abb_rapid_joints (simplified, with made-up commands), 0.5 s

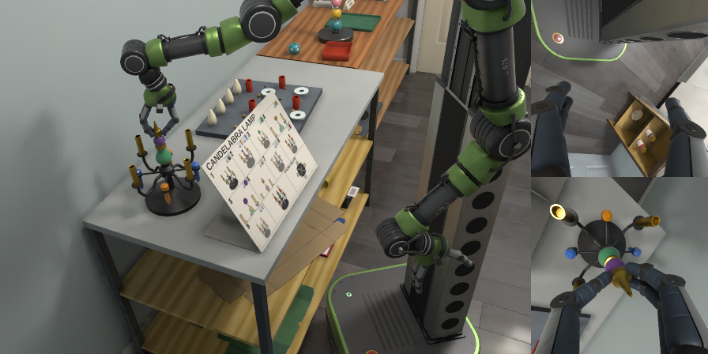R joints 3 50 35 -3 -110 -7, 721 -253 1040, 26 1 -97, 96 7 26, 18, tips 0 -19 145, 12 16 146, -12 17 146. L joints 1 -25 71 -1 -109 -1, 20 222 752, -39 0 -92, -92 0 39, 126, tips 0 75 145, 12 -74 147, -12 -74 147. Torso joints 809. Base. Camera 559 1006 1810, -9 -78 -62, -98 17 -7
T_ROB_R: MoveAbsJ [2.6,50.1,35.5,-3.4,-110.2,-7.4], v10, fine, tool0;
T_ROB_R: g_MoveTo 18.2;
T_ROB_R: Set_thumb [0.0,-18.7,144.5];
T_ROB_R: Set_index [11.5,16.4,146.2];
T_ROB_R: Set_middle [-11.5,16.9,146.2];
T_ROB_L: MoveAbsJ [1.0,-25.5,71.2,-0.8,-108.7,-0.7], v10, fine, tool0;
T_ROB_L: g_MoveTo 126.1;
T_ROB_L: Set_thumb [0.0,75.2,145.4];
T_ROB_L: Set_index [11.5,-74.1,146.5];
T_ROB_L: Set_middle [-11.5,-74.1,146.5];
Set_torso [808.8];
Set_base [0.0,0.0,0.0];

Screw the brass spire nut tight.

T_ROB_R: MoveAbsJ [3.4,48.9,37.8,22.5,-97.3,65.9], v300, fine, tool0;
T_ROB_R: g_MoveTo 3.1;
T_ROB_R: Set_thumb [0.0,-2.9,138.6];
T_ROB_R: Set_index [11.5,5.9,142.3];
T_ROB_R: Set_middle [-11.5,6.4,142.6];
T_ROB_L: MoveAbsJ [0.9,-25.5,71.2,-0.8,-108.6,-0.7], v10, fine, tool0;
Set_base [0.1,0.1,0.0];
